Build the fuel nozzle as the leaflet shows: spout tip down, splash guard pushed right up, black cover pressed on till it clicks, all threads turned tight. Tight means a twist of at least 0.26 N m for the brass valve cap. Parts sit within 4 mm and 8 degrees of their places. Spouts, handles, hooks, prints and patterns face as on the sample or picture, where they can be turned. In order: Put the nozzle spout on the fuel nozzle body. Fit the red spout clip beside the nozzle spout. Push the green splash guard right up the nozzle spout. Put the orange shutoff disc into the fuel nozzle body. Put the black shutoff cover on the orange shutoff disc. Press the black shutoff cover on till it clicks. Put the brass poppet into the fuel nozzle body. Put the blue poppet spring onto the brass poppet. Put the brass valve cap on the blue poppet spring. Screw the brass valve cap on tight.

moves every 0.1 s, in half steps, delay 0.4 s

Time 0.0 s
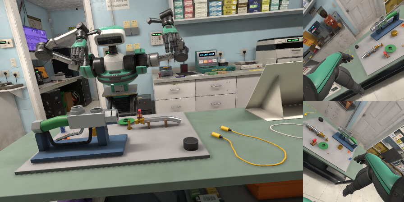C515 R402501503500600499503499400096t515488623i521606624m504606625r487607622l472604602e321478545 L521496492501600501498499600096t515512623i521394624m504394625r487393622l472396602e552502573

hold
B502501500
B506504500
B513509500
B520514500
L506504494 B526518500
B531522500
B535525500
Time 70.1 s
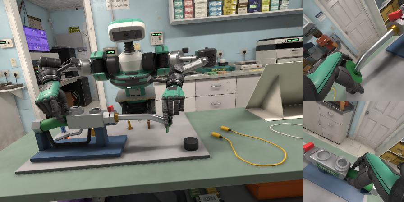C515 R419545391526597501502500400019t516522624i516568625m507545563r490543556l478541551e357506486 L508557389493594466520534592066t515508624i515398625m506457575r490460566l478461560e573509491

L500500500500500497500t500497500i500504500
L501500499499496493500t500492500i500510500
L501500499497494486500t500490500i500509500
L500498497497496489500t500495501i500505501m500500499r500500499l501500499e492490491
Lt500491501i500509501m500500497r500500497l501500498
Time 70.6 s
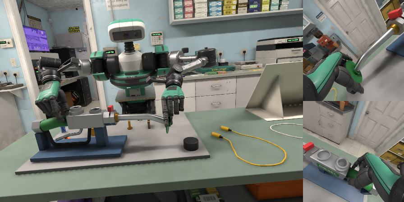C515 R419545391526597501502500400019t515522624i516568625m507545563r490543556l478541551e357506486 L508557389494594466520534592064t515507624i515400625m506457575r490460566l478461560e573509491

Lt501486501i501514501l501500497
Lm500500497r500500497
L499502501t502489500i501512500m500500497r500500497l501500497
Lt501493499i501509499m500500497r500500497
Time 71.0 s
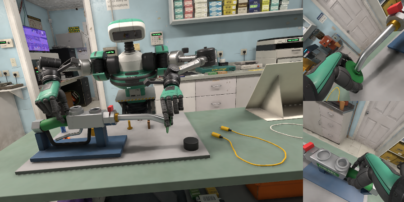C515 R419545391526597501502500400019t515522624i516568625m507545563r490543556l478541551e357506486 L509557389501594465520534592051t514499625i515409626m506457573r490460565l479461559e571508489

Lt500495499m500500497r500500497l500500498
Lt500495499i500507499m500500497r500500497l500500498
Lt500497499i500504499m500500497r500499498l500499498
Lt501499500i500502500m500499498l500499499
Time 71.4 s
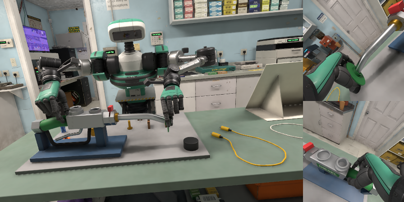C515 R419545391526597501502500400019t515522624i515568625m507545563r490543556l478541551e357506486 L509558389501594465520534592032t515485625i515421626m507457569r490460561l479461555e571508489

Li500501500m500499501r499498501l500499501
L500498500t501500500m500500503r499499502l500500502
Li500501500m500501503r500500503l500500503
Lm500501503r500500503
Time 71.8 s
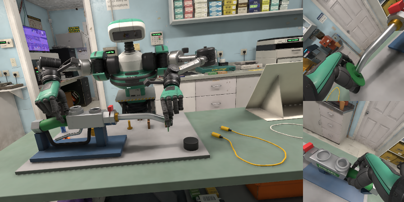C515 R419545391526597501502500400019t515522624i515568625m507545563r490543556l478541551e357506486 L509558389501594465520534592032t515486624i515422625m507456566r491460559l479460553e571508489

Lt500500499m500500503l500501502
L500498500i501500500r500500502
Ll501500501
Lt500500501m500500501l501500501
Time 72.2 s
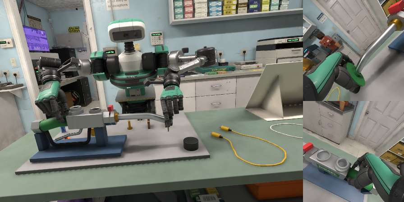C515 R419545391526597501502500400019t515522624i515568625m507545563r490543556l478541551e357506486 L509558389501594465520534592033t515487624i515421626m507457569r490459562l478460556e571508489

Lt500499501i500502500r500500501
Lm500500501l500500501
L500498500500500503500
R500504500 L500500500500500506500i500501500
R500508500t502514497i501487497 L500500500500500511500
